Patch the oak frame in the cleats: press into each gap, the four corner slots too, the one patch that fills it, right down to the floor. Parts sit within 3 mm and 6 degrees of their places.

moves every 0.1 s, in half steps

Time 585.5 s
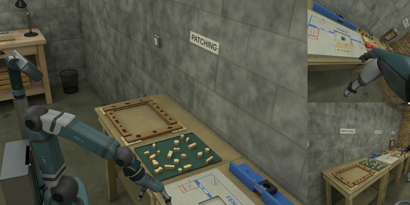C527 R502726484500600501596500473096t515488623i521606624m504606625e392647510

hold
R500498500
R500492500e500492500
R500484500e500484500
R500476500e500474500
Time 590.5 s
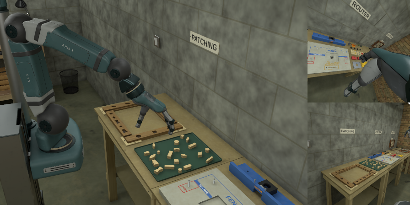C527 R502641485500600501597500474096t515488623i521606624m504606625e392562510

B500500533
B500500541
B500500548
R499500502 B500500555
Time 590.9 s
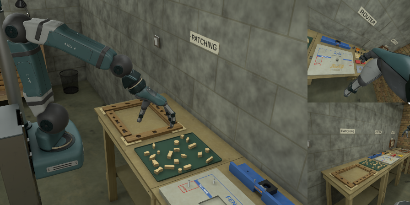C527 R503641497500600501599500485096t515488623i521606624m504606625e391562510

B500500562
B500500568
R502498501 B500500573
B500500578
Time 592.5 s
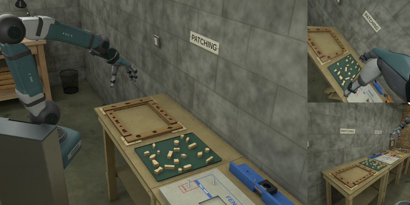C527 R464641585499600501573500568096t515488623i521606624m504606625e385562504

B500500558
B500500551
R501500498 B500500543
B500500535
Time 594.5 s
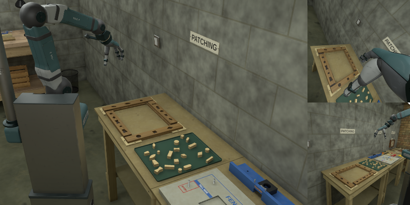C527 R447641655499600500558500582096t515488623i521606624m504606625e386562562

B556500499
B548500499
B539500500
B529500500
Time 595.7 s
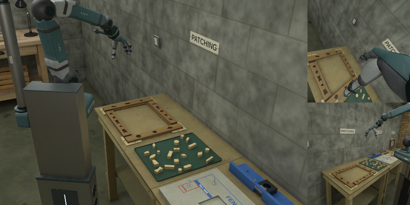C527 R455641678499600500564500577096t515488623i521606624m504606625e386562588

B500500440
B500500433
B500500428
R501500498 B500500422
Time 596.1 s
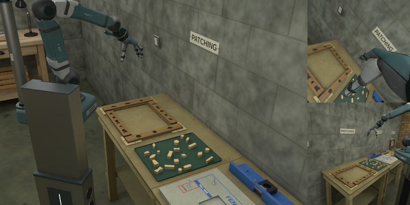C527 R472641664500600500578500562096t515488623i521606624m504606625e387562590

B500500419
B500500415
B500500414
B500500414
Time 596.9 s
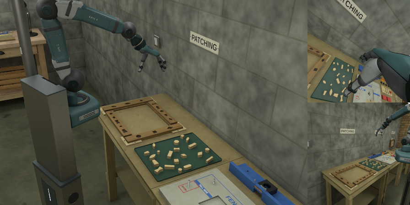C527 R500641620500600500598500519096t515488623i521606624m504606625e390562594

B500500429
B500500436
B500500443
R500500500 B500500450
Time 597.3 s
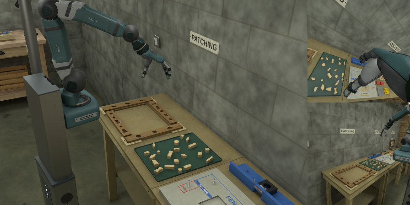C527 R504641599500600500600500500096t515488623i521606624m504606625e391562595

B500500458
B500500468
R499500502 B500500477
B500500488
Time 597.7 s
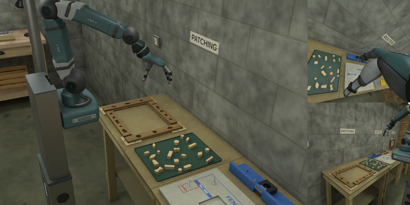C527 R505641589500600501600500490096t515488623i521606624m504606625e392562595

hold
hold
hold
R507506507499496502500t500510501i500490501m500489500 B500500500
R517514521499492504500t500512501i500488501m500488500
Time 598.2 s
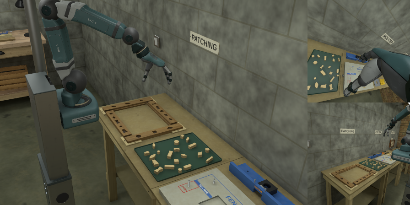C527 R505641588500600500600500490096t515490624i521603625m504604625e393562595

R530528541499484509500t500513501i500487501m500488500
R540540557498478510500t500512500i500489500m500488500
R546548571498474510500t500512500i500489500m500488500
R546548578496474512500t500512500i500490500m500488500
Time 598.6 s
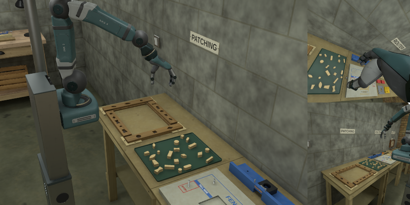C527 R512649598493600498600507504065t515507624i521586626m504587625e406560593

R543548586496472512500t500512500i500489500m500488500
R540550589495472511500t500502500i500498500m500499500
R535550593496472509500t501514498i500491499m500496499
R531550595495472511500t500502500i500496500m500496500
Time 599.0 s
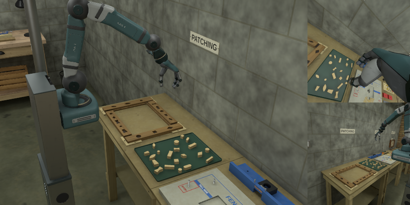C527 R520659615485599492596516523047t515516624i521578626m504580625e424562596

R526548599495472511500t500503500m500495500
R524548602495474511500t500506499i500495499
R520550604496474509500t500499500i500500499
R516550606493472510500i500501500
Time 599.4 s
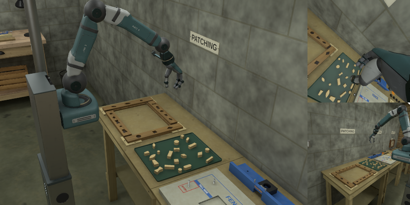C527 R525669634479597484588526540035t516523624i521571625m504575625e440567603

R509550609493472510500
R505548608493472510500
R501550610494472508500
R497550613494472508500
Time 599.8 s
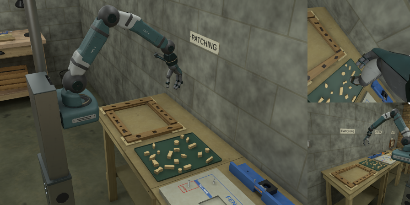C527 R527678653476594476577533554040t515519624i521574625m504575625e452575615

R490550612494472508500
R486550615494472508500
R482550614493472507500
R476550615492474509500
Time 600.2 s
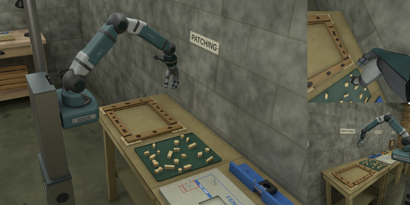C527 R525689678476591465561542567040t515519624i521574625m504575625e459587629

R472548614492474509500
R467550614493472507500
R461550612493472507500
R456550613493472507500
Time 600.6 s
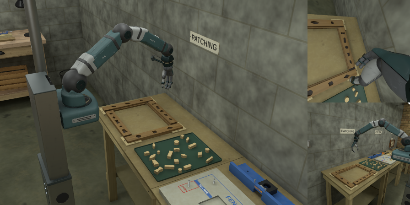C527 R518699701479587455544550575040t515519624i521574625m504575625e462603645

R452548611493474507500
R452544601494476505500
R460534575495482504500
R474522548496488502500
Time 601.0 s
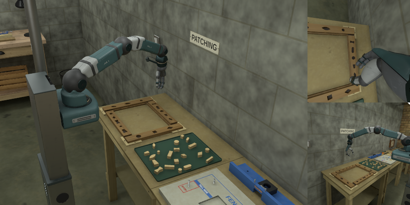C527 R510708719483583447529555578040t515519624i521574625m504575625e460623658

R488510521499494502500
hold
R500498500
hold
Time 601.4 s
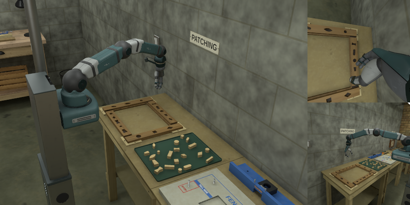C527 R507710723484583446526556578040t515519624i521574625m504575625e459628660

hold
hold
hold
hold
R510500485501504498500
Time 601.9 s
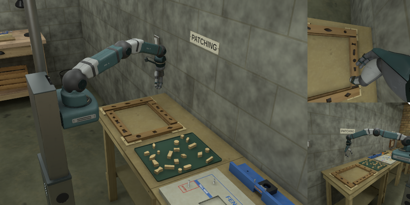C527 R507710723484583446526556578040t515519624i521574625m504575625e459628660

R523500467501508498500
R542500436504516498500
R556500412504524498500
R563500393505528496500
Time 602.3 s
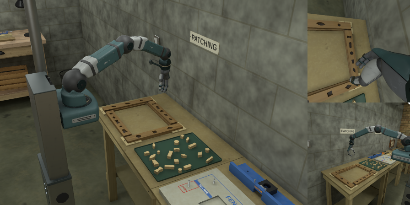C527 R515710712480584449535554576040t515519624i521574625m504575625e463619653

R560502386505530496500
R554502384505530496500
R550502383505530496500
R543500382505530496500
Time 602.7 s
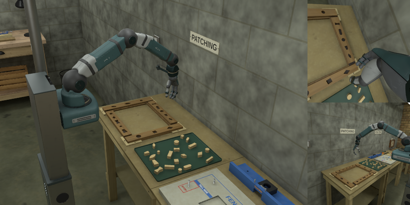C527 R526710689472586458552550569040t515519624i521574625m504575625e468607641

R539500381505530496500
R533502382503530495500
R529502381503530495500
R522502381503530495500
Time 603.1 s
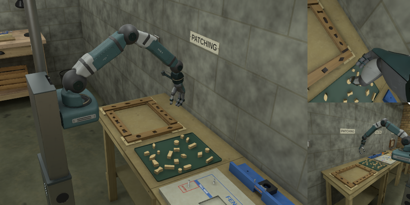C527 R533711662466589468570546555040t515519624i521574625m504575625e471599628

R515500381503530495500
R509502382503530495500
R506502383505530493500
R501502386505530493500
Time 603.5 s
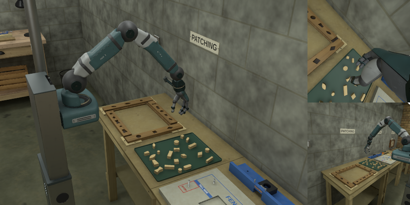C527 R535711639465591479582541540040t515519624i521574625m504575625e471592616

R496500387503530495500
R490502388503528495500
R486502388502528494500
R482502390502530494500
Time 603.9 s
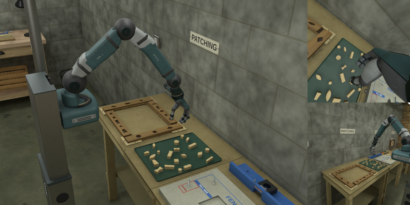C527 R533712617465593489590537522040t515519624i521574625m504575625e469586605

R477502394502530494500
R473502396503530492500
R469502401503530492500
R464502404502528494500
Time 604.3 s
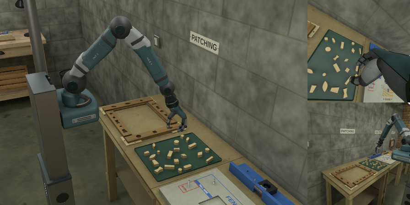C527 R527712597468595498595532503040t515519624i521574625m504575625e466582595

R464502412502526494500
R471502433501520496500
R481500457500514497500
R490500479
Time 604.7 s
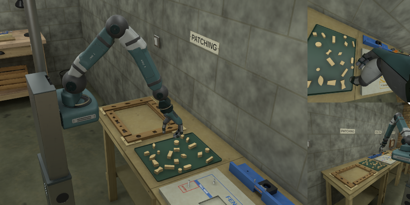C527 R522713586471596503595529491040t515519624i521574625m504575625e462579588

R497500491500502500500
hold
hold
hold
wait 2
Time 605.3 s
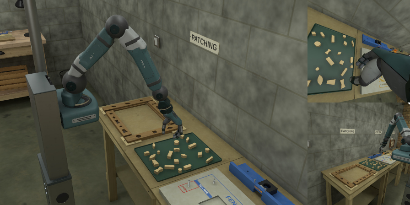C527 R522713585471596503595529490040t515519624i521574625m504575625e462579588

R506508509500498497500
R513520524501494496500
R523538548500488493500
R531552568498482489500
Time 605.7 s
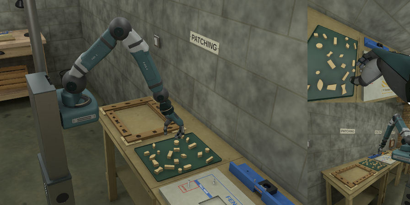C527 R525718592475597501597525496040t515519624i521574625m504575625e466582590

R533562582500480486500
R532566591501480484500
R529566595501480484500
R525566600501478484500
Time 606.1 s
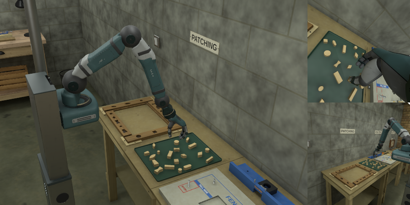C527 R532731609485599498598515510040t515519624i521574625m504575625e476593599

R523566604501478484500
R519568606504478483500
R514566602504480483500
R509560596505482486500
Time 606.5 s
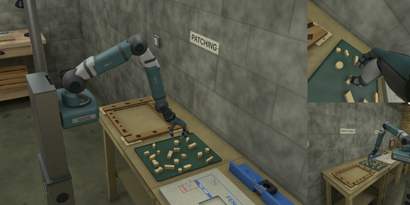C527 R536745629496600498597505525040t515519624i521574625m504575625e482606611

R505544574502486490500
R502528550503490492500
R500512524
R498504510
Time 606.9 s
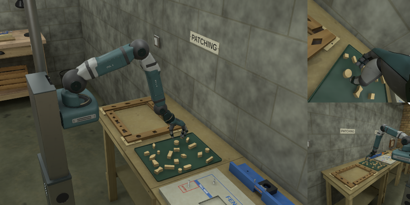C527 R537750638500600500595500531040t515519624i521574625m504575625e484614617

hold
hold
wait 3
R498504506
R496512509500498500500
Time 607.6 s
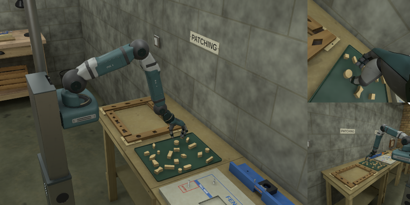C527 R536750639500600500595500531040t515519624i521574625m504575625e484614618

R494522508
R497528505
R499532502
R500532500
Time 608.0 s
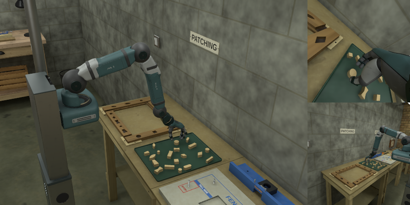C527 R536756640500600500595500532040t515519624i521574625m504575625e486619619

R500526500
R500516500
R500508500
hold
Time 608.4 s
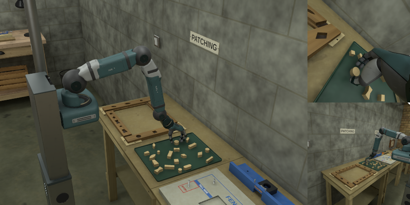C527 R536760640500600500595500532040t515519624i521574625m504575625e487622620

hold
hold
Rt500505500i500495500m500495500
hold
Ri500495500m500495500
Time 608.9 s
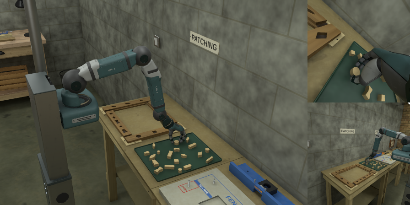C527 R536760640500600500595500532034t515522624i521571625m504571625e487623620

Rt500504500i500495500m500495500
Ri500495500m500495500
Rt500503500i500495500m500495500
Rt500499500i500499500m500495500
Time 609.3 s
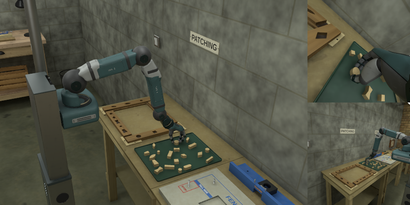C527 R536760640500600500595500532026t515525624i521566626m504566625e487623620

Rt500501500i500499500m500499500
Rt500505499i500497499
Rt500506499i500496499
Rm500499499
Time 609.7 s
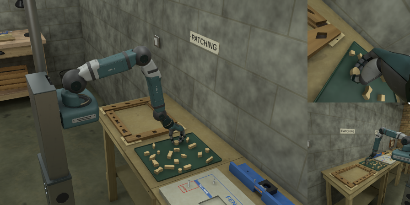C527 R536760640500600500595500532025t515525624i521565625m504565626e487622620

Rm500498499
hold
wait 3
R500492500
R500484500
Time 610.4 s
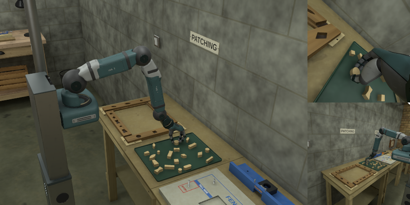C527 R536760640500600500595500532025t515525624i521565625m504565625e486622619

R500474500
R500472500t500505499
R500480500
R500492500
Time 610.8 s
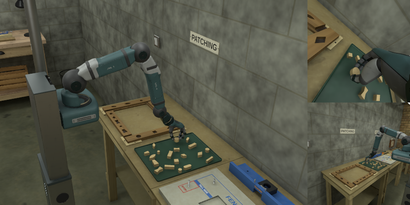C527 R536755640500600500595500532025t515525624i521565625m504565625e485618619

hold
Rt501506499i500496499
R496496502
R482484509500496500500
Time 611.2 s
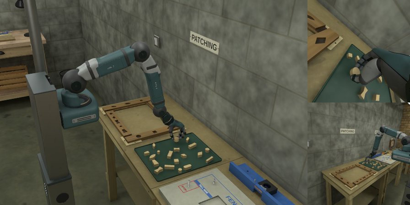C527 R535754640500600500595500532024t516525624i522565625m504565625e485617619

R463472518500494500500
R429474531500488500500
R401486541500484500500
R383496543500480500500
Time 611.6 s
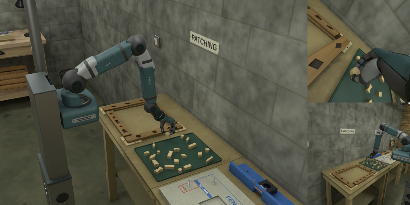C527 R522750646500600500592500539024t516525624i522565625m504565625e480611624

R379500538500480500500
R378500532500478500500
R377500526499480502500
R381502517500480503500
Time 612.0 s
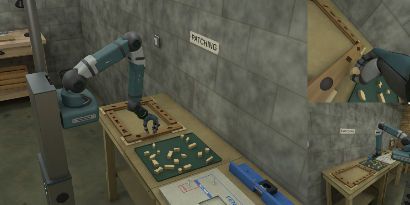C527 R498749652501600500585500553024t516525624i522565625m504565625e475609633

R393502511502482501500
R419508504500486500500
R449512503500492500500
R476516503500496503500
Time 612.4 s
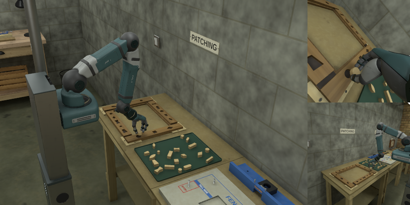C527 R480751653501600500579499561024t516525624i522565625m504565625e471611640

R492514501
R499508502
R502502501
hold
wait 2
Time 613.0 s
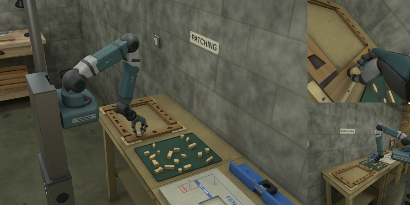C527 R480753653500600500579500561024t516525624i522565625m504565625e471613641

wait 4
R498504503499498502500
R495510507
R497512505499498502500
R499512502
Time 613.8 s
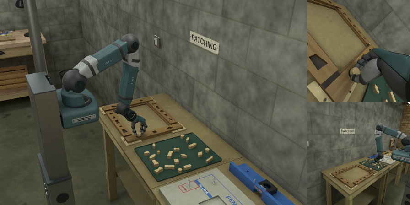C527 R479754654499600499579501562024t516525624i522565625m504565625e471614642

R500508500
R500506500
R500504500
hold
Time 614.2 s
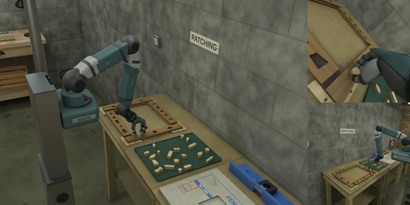C527 R479756654499600499578502562024t516525624i522565625m504565625e471616643

hold
R500502500
hold
hold
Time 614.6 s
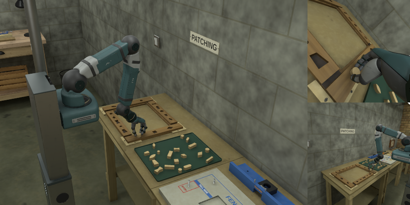C527 R479756654499600499578501562024t516525624i522565625m504565625e471616643

hold
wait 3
R500498500
R499498502
hold
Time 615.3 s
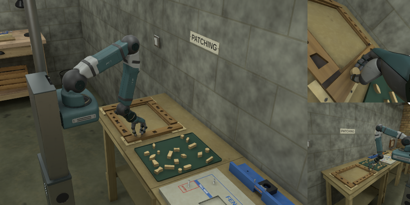C527 R479756654499600499578502562024t516525624i522565625m504565625e471616643

R500502503
hold
R500502500
R500502500
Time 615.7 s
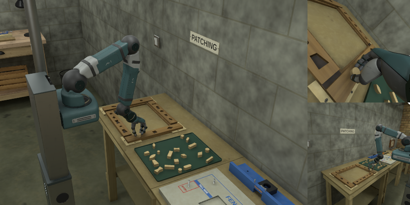C527 R479756654499600499578502562024t516525624i522565625m504565625e471616643

R500504500
hold
hold
R501502498
